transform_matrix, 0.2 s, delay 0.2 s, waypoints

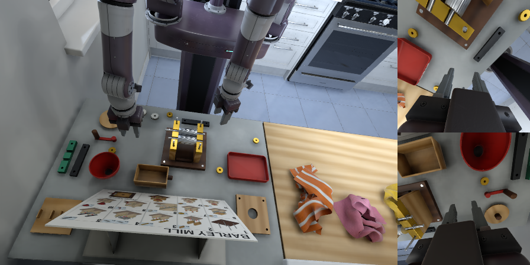R 433 -248 106, 0 1 -100, -1 -100 -1, 37. L 317 72 117, 0 1 -100, -91 -42 0, 46. Base. Camera 811 -82 716, -56 10 -83, -5 99 15
right matrix: 1.000 -0.007 -0.001 0.433 -0.007 -1.000 0.011 -0.248 -0.002 -0.011 -1.000 0.106; gripper: 0.037
left matrix: 0.425 -0.905 0.001 0.317 -0.905 -0.425 0.005 0.072 -0.005 -0.003 -1.000 0.117; gripper: 0.046
base: 0.000 0.000 0.000

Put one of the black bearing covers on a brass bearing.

right matrix: 1.000 -0.001 -0.001 0.449 -0.001 -1.000 -0.002 -0.341 -0.001 0.002 -1.000 0.078
left matrix: 0.150 -0.989 0.003 0.294 -0.989 -0.150 0.005 -0.018 -0.004 -0.003 -1.000 0.075
